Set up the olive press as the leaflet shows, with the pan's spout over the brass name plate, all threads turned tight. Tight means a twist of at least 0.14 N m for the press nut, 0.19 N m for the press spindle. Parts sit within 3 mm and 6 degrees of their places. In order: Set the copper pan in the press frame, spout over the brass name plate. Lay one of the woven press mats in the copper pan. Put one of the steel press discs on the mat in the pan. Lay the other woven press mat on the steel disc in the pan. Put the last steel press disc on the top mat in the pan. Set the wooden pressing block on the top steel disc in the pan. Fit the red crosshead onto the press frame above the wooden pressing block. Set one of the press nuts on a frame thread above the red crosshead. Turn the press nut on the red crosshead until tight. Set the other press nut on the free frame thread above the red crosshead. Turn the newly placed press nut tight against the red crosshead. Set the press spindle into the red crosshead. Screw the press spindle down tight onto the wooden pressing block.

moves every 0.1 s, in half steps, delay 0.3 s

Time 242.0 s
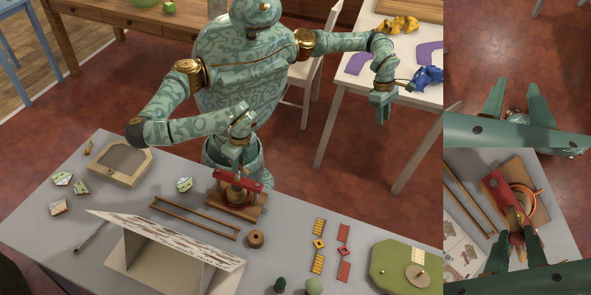C547 R510702417501600499574500567021e439661416 L646704472521594474421501438030e653668555

R499500502500606500500
R499500502500606500500
R499500502500606500500
R499500502500606500500
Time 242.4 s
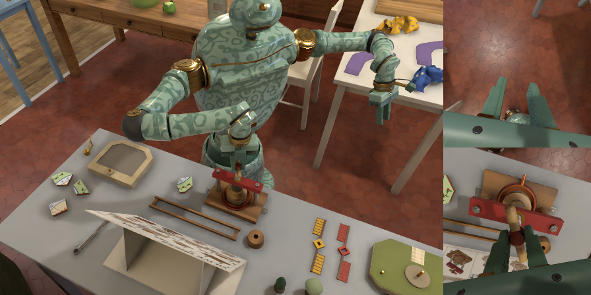C547 R510703417500600499599500486021e438653417 L646704472521594474421501438030e653668555

R499500502500606500500
R499500502498606499500
R499500502498606499500
R499500502498606499500
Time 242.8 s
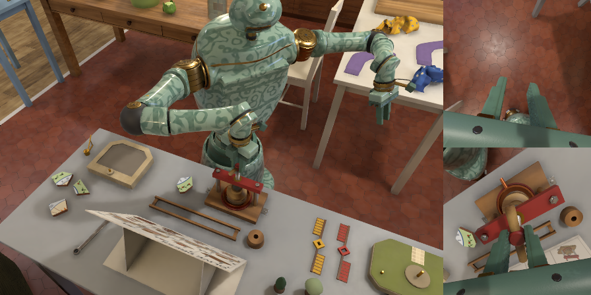C547 R510703417500600500567500426021e438649418 L646704472521594474421501438030e653668555

R499500502498606499500
R499500502498604499500
R499500502498604499500
R499500502498606499500
